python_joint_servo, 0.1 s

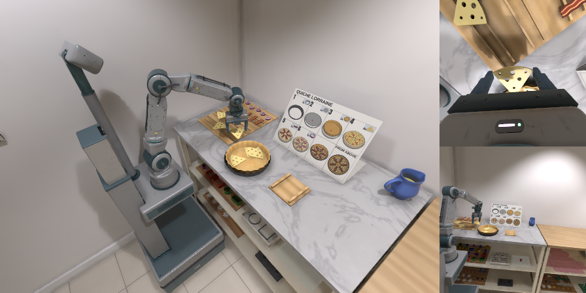R joints -3 13 -25 107 16 61 -87, 494 -110 85, 7 14 -99, 84 -54 -1, 87. Torso joints 377. Base. Camera -109 -882 820, 40 64 -65, 80 -60 -10
arm.servo_j([-0.049, 0.226, -0.432, 1.866, 0.285, 1.067, -1.510])
arm.gripper.move(0.087)
torso.move(0.377)
base.move(0.000, 0.000, 0.000)

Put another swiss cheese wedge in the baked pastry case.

arm.servo_j([0.037, 0.221, -0.426, 1.875, 0.299, 1.103, -1.769])
arm.gripper.move(0.084)
